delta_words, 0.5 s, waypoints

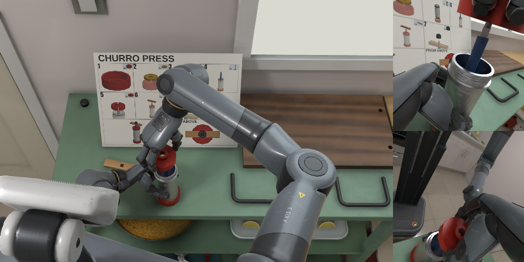R -79 990 578, 0 100 0, -74 0 -67, 62, tips 17 8 124, 27 87 125, 6 87 124, -14 42 56. L -73 1148 580, 76 62 -20, -26 0 -97, 48, tips 17 -14 124, 26 -76 125, 6 -80 125, -14 -43 56. Base. Camera 1223, 0 84 55, 100 0 0

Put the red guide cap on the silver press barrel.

R right 4 down 7 away 1 close 15t502521498i499489500m500488498r500500500 L tipaway 0 close 15t503474495i500513498m499514497r500501501 B500500500
